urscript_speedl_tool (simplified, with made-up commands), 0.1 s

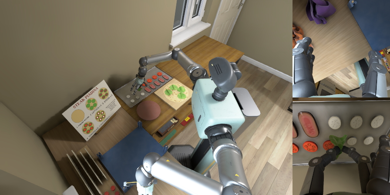R -61 1120 1068, -16 98 10, -68 -4 -73, 0, tips 0 -11 146, 23 88 140, 0 7 147, -23 80 144. L 2 921 175, 0 100 0, -3 0 100, 126, tips 0 76 145, 23 -74 147, 0 -74 147, -23 -74 147. Base. Camera 1216, 1 77 64, 100 -1 0

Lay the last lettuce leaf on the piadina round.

right: speedl(in_tool([0.190, -0.127, -0.036, 0.02, 0.12, 0.39]), a=5)
right: rq_move(255)
right: set_thumb([0.000, 0.000, 0.000])
right: set_index([0.000, 0.000, 0.000])
right: set_middle([0.000, 0.000, 0.000])
right: set_ring([0.000, 0.000, 0.000])
left: speedl(in_tool([0.000, 0.000, 0.000, 0.00, 0.00, 0.00]), a=5)
left: rq_move(0)
left: set_thumb([0.000, 0.000, 0.000])
left: set_index([0.000, 0.000, 0.000])
left: set_middle([0.000, 0.000, 0.000])
left: set_ring([0.000, 0.000, 0.000])
set_base([0.000, 0.000, 0.00])
